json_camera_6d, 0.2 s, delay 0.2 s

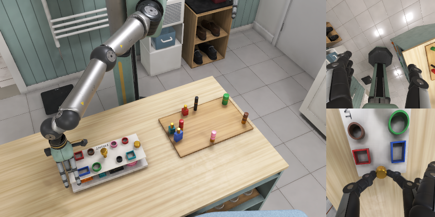R -376 223 1182, 0 66 75, 36 70 -62, 20, tips 0 -18 146, 23 104 128, 0 20 149, -23 89 140. L 364 -527 1551, -1 66 75, -10 74 -66, 126, tips 0 76 145, 23 -74 147, 0 -74 147, -23 -74 147. Base. Camera 1122, 0 -66 -75
{"right": {"position": [-0.376, 0.223, 1.182], "rotation": [0.931, -0.276, 0.238, 0.364, 0.696, -0.619], "gripper": 0.020, "thumb": [0.000, -0.018, 0.146], "index": [0.023, 0.104, 0.128], "middle": [0.000, 0.020, 0.149], "ring": [-0.023, 0.089, 0.140]}, "left": {"position": [0.364, -0.527, 1.551], "rotation": [0.995, 0.077, -0.060, -0.097, 0.744, -0.661], "gripper": 0.126, "thumb": [0.000, 0.076, 0.145], "index": [0.023, -0.074, 0.147], "middle": [0.000, -0.074, 0.147], "ring": [-0.023, -0.074, 0.147]}, "base": [0.000, 0.000, 0.000]}

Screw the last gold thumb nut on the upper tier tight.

{"right": {"position": [-0.373, 0.225, 1.181], "rotation": [0.899, 0.326, -0.292, -0.438, 0.673, -0.596], "gripper": 0.006, "thumb": [0.000, -0.010, 0.143], "index": [0.023, 0.105, 0.127], "middle": [0.000, 0.015, 0.147], "ring": [-0.023, 0.091, 0.139]}, "left": {"position": [0.365, -0.527, 1.551], "rotation": [0.995, 0.077, -0.060, -0.097, 0.745, -0.660], "gripper": 0.126, "thumb": [0.000, 0.076, 0.145], "index": [0.023, -0.074, 0.147], "middle": [0.000, -0.074, 0.147], "ring": [-0.023, -0.074, 0.147]}, "base": [0.000, 0.000, 0.000]}
